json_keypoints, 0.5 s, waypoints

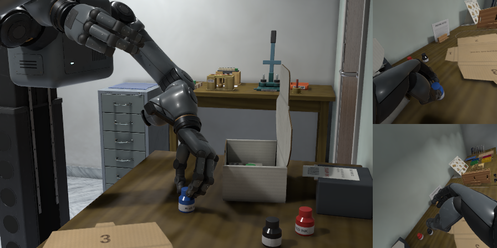R 473 -335 1162, 80 38 -46, 43 -90 1, 40, tips 16 18 124, 26 75 124, 6 75 124, -13 40 67. L 518 -214 849, -9 -39 -92, -92 38 -7, 17, tips 17 -30 123, 25 -64 125, 6 -63 124, -13 -40 59. Base. Camera 870 -1020 1192, -39 89 -22, 92 40 -1
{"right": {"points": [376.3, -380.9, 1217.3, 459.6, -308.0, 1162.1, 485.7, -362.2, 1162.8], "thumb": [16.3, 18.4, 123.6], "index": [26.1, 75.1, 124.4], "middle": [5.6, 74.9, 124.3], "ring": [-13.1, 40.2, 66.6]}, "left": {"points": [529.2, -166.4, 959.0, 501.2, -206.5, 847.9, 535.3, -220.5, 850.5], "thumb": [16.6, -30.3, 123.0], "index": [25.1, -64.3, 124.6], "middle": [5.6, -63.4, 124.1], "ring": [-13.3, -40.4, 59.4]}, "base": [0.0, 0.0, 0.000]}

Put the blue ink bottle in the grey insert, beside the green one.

{"right": {"points": [376.3, -380.9, 1217.4, 459.5, -307.9, 1162.1, 485.7, -362.2, 1162.8], "thumb": [16.2, 18.4, 123.5], "index": [26.0, 75.4, 124.4], "middle": [5.6, 75.1, 124.1], "ring": [-13.1, 40.3, 66.7]}, "left": {"points": [535.6, -155.5, 1016.0, 515.0, -198.8, 905.5, 535.5, -206.9, 907.0], "thumb": [18.1, -41.8, 120.1], "index": [24.6, -57.8, 122.9], "middle": [5.6, -58.0, 122.1], "ring": [-13.3, -41.4, 56.9]}}
